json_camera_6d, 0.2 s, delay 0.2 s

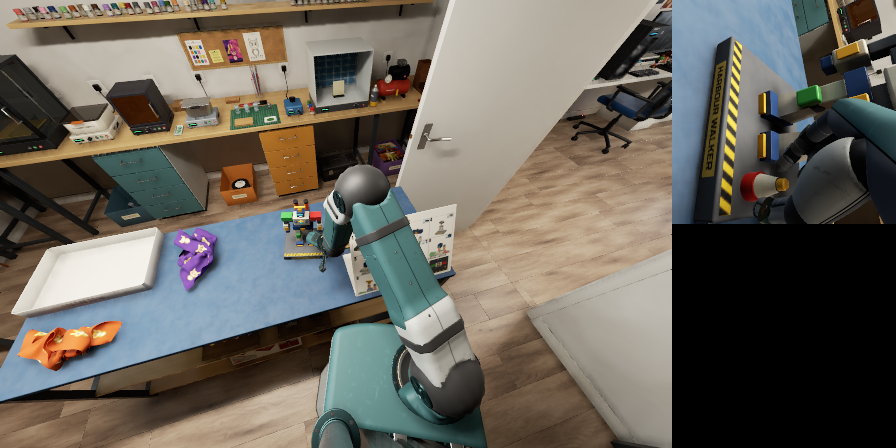R -67 88 955, 19 29 94, -81 -49 32, 17, tips 15 24 124, 15 70 125, 6 43 74. Base. Head 7 53. Camera 1686, 0 -60 -80
{"arm": {"position": [-0.067, 0.088, 0.955], "rotation": [-0.551, 0.822, -0.142, -0.812, -0.489, 0.319], "gripper": 0.017, "thumb": [0.015, 0.024, 0.124], "index": [0.015, 0.070, 0.125], "middle": [0.006, 0.043, 0.074]}, "base": [0.000, 0.000, 0.000], "head": [0.128, 0.933]}

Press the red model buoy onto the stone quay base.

{"arm": {"position": [-0.066, 0.075, 0.913], "rotation": [-0.538, 0.830, -0.145, -0.821, -0.478, 0.312], "gripper": 0.017, "thumb": [0.015, 0.024, 0.124], "index": [0.015, 0.069, 0.125], "middle": [0.006, 0.042, 0.073]}, "base": [0.000, 0.000, 0.000], "head": [0.130, 0.933]}
